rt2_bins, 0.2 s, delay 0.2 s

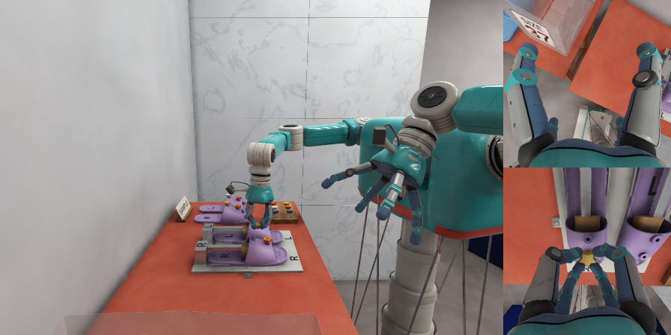R 545 -55 124, 4 0 -100, -84 -54 -3, 19, tips 0 -17 123, 19 0 123, 0 15 122, -14 0 122. L 442 300 291, 57 3 -82, 72 -51 48, 126, tips 0 83 117, 83 0 117, 0 -83 117, -83 0 117. Base. Camera 733 677 468, -22 -95 -22, -97 22 0

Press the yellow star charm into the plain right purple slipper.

0 129 128 127 128 128 128 246 128 128 128 128 128 128 128 128 128 127 128 128 128 128 128 128 128 128 0 128 128 128 128 128 128 128 128 128 128 128 128 128 128 128
